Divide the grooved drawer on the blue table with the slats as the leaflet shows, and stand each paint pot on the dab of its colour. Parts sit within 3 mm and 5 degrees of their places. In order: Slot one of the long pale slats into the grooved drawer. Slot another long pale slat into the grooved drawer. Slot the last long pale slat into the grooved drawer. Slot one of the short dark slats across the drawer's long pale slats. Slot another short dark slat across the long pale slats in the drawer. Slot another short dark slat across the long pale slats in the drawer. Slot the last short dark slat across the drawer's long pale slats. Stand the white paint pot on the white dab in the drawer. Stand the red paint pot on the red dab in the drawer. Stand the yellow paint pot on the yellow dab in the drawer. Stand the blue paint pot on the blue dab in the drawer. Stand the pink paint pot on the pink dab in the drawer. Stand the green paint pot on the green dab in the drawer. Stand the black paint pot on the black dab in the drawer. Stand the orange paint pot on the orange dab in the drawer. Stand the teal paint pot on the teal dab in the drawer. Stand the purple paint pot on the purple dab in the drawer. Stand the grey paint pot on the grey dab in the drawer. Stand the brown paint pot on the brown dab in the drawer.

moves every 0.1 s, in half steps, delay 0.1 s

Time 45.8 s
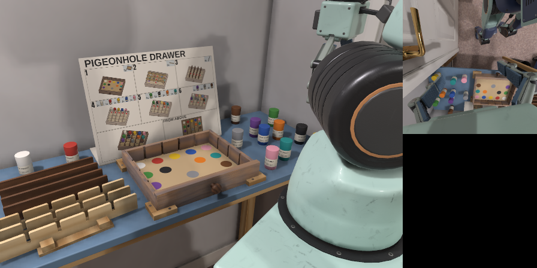C526 R569556407500600500435500424138e592453329

hold
B501497500
B503490500
B506483500
B507480500
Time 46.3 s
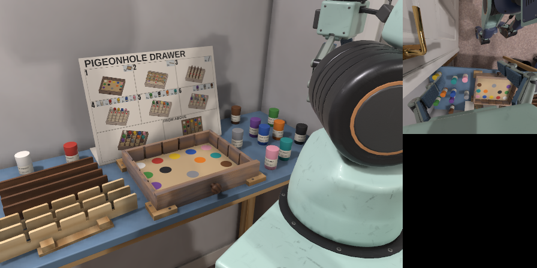C526 R570556411500600501435501424138e594453333

B506484500
B503492500
hold
hold
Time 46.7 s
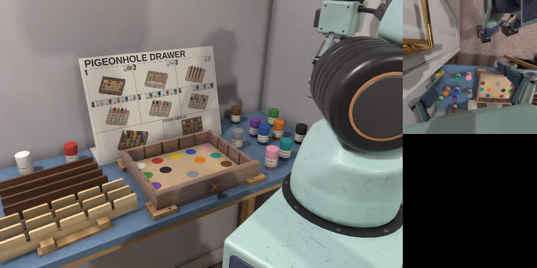C526 R572556416500600500435500424138e596453338

hold
hold
R487500501
R468500501500502500500
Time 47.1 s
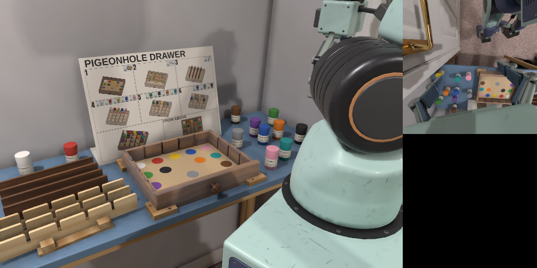C526 R571556416500600500435500424138e595453338

R440500501
R414500500500502500500
R390500503500504500500
R374500503500506500500
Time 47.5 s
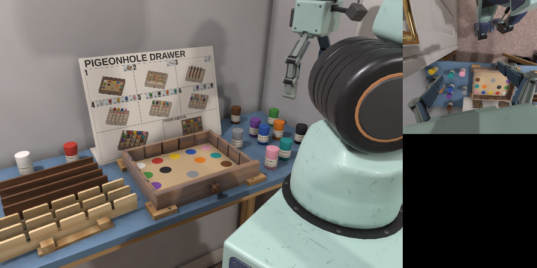C526 R553556416501600500434501425138e586448344

R367500503500506500500e434480549
R366500501499504503500e434486549
R380500502499504503500e441492545
R400500504501504502500
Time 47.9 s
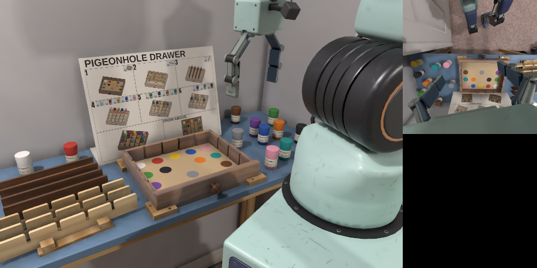C526 R522556416502600500430501428138e570445354

R432500503
R459500501499502503500
R482500501
R496500500
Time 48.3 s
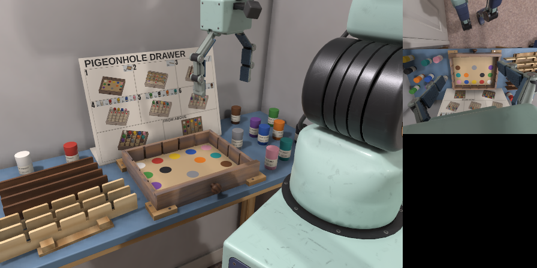C526 R514556417501600500429500429138e566445359

hold
hold
hold
R500498500501500502500
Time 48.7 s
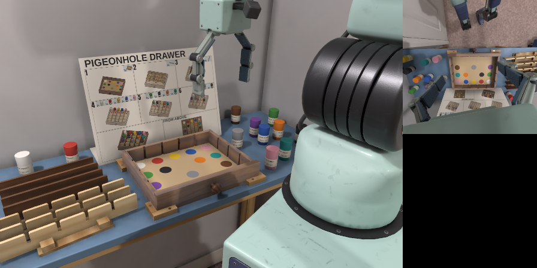C526 R514556417500600500429500429138e566445359

R499494503503500501500
R496488505503500501500
R492482507505502501500
R492476507507502503500
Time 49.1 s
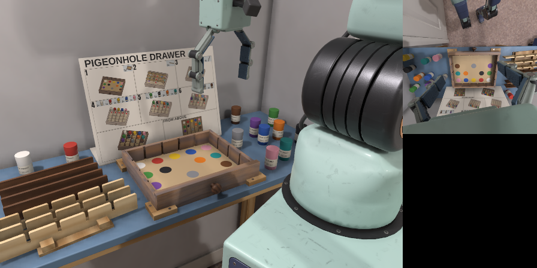C526 R513553418499600503429501430138e565444356

R491472508508502502500
R488468512510502501500
R485466509510502501500
R484464507510502501500e486492473
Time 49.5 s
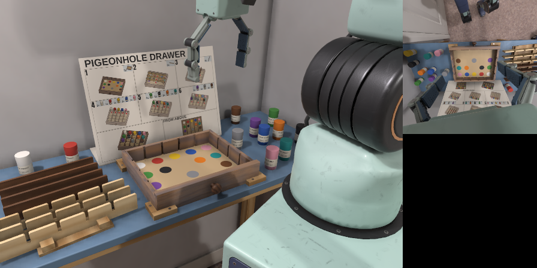C526 R511546420498600510428505431138e563442350

R482464509510502501500e478490471
R479466508509502499500e470492469
R475470505508502498500e465494469
R474476504508500498500e461494474
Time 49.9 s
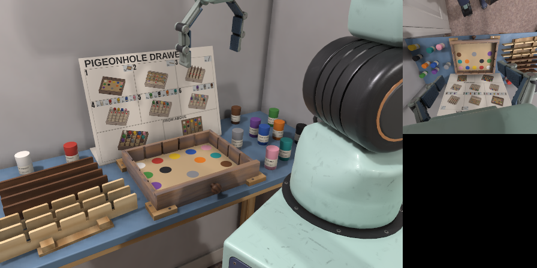C526 R506539421499599517427511433138e558441344

R473484502508500498500e459494478
R472490503505500497500e455496483
R468498501502500496500e453498491
R467506499500500496500
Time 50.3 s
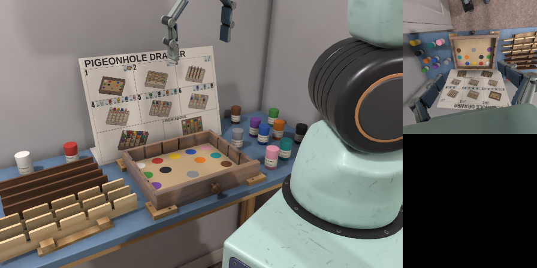C526 R500536422501598521427515433138e548440340

R468514498498500497500
R467520496496500498500e457504509
R467526496495500499500e461506516
R470530497493500500500e465506523
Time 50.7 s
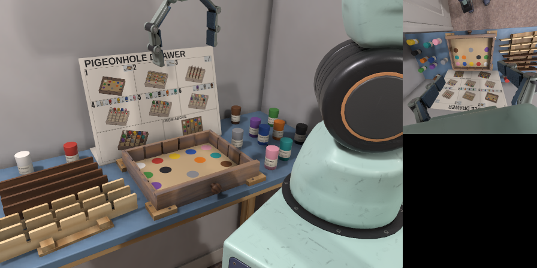C526 R493540421504598518427515433138e538440342

R471534494491500501500e467506527
R473534493491500501500e472508528
R473532493489500502500e478510529
R477530493489500502500e482510529
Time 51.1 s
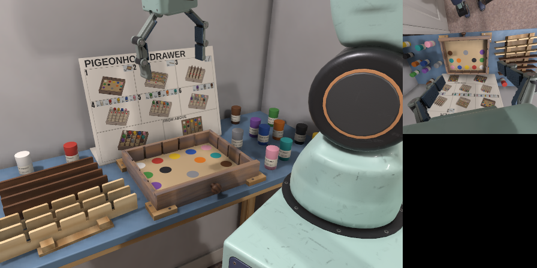C526 R486548420504599511427510432138e531442348

R480528493490502503500e489508528
R482526492491502505500e490506527
R483522494491500505500e494506525
R485518495493500504500e496506521
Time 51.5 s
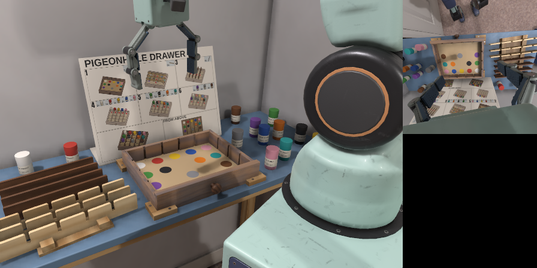C526 R482554418502600504427504432138e529444354

R490512494495500503500e498506515
R492508495495500503500e500504512
R496506498
hold
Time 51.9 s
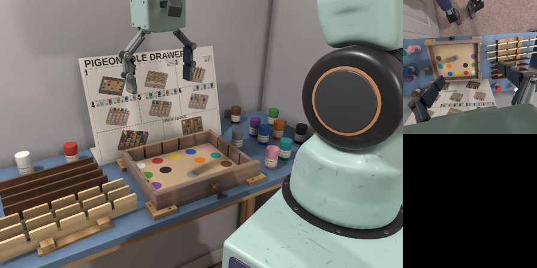C526 R480556417500600500427500432138e529445357

hold
R491506496500494500484
R478514490500484500467
R460526480500470500500
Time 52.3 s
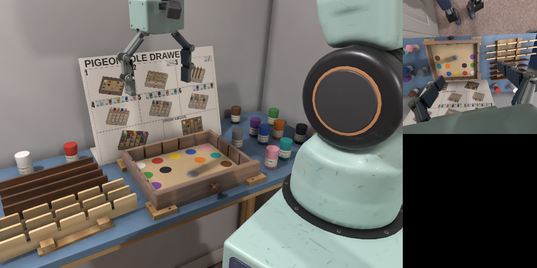C526 R478557416500600500431500428131e528445358

R445536470500456500460
R426548462500444500470
R414556458500436500468
R411560453501430502500
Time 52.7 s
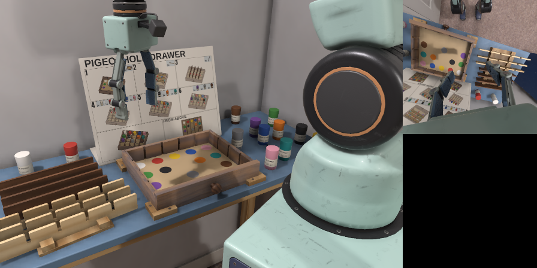C526 R463567409501600500465500406076e519449362

R410560451501430502481
R410558451499430503500
R410560454499432503473
R416562457501434502500
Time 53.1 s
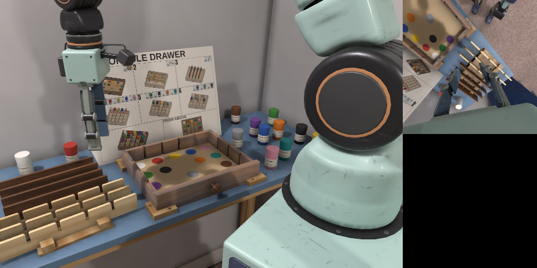C526 R443581398500600500518500402051e506458368

R423562460501440502473
R436562466499450503500
R451560476499462503500
R471552487501478502500
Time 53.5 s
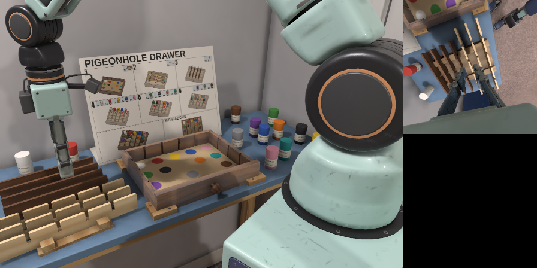C526 R428594391501600500554499416024e494469372

R487540494501490502500
R496526498
R500512500
R502506499
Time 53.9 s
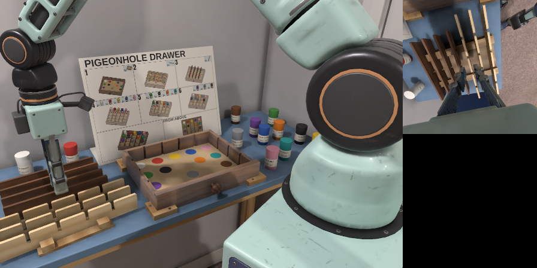C526 R426601390500600500558500418024e490473373

hold
R501500502
hold
hold
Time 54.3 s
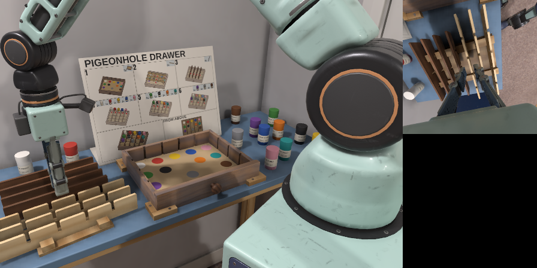C526 R427601390500600500558500418024e490473373

hold
R500510500
R502522499
R502538499
R501544502
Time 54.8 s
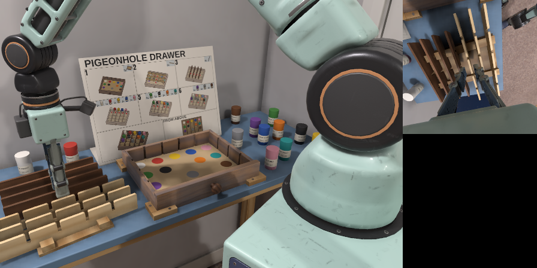C526 R427604390500600500558500418024e489475374

R501538502
R501524502500500500490
R500512500
R500506500
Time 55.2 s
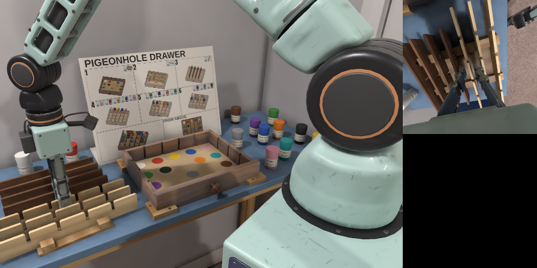C526 R427611390500600500558500418020e486479375

hold
hold
R500500500500500500486
hold
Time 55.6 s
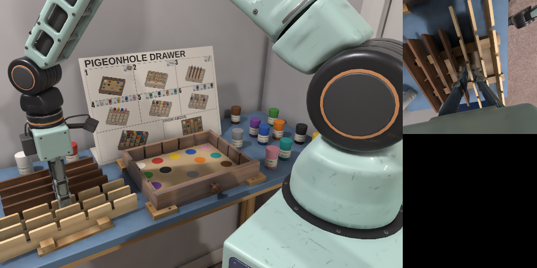C526 R427612390500600500558500418012e486479375

hold
hold
hold
hold
